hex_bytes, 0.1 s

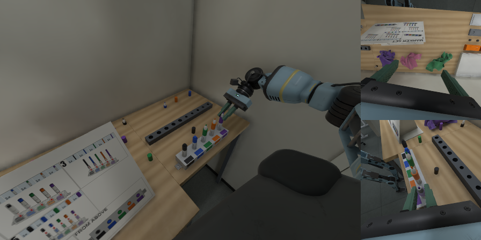R 194 403 470, -62 70 -36, -51 0 86, 19. L -502 33 28, 0 100 0, -86 0 -51, 110. Base. Head -31 42. Camera 524, 0 67 74, 100 0 0

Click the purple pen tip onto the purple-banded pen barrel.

800800800800800800FFF800800800800800800000800800800800800
